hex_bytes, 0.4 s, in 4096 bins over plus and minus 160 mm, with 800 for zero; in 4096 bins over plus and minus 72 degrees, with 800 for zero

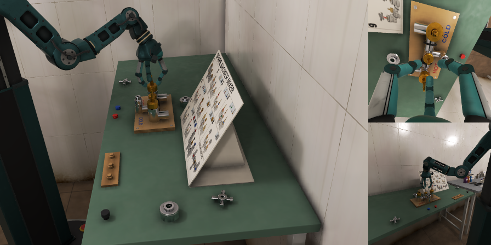R -152 549 1272, -4 100 1, -97 -4 24, 40, tips 0 -28 153, 25 14 153, -24 14 153. Base. Camera 1544, -2 50 87, 100 5 0

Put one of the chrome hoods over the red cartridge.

90261271082780178B91A8007697FA88884A801789846800800800800
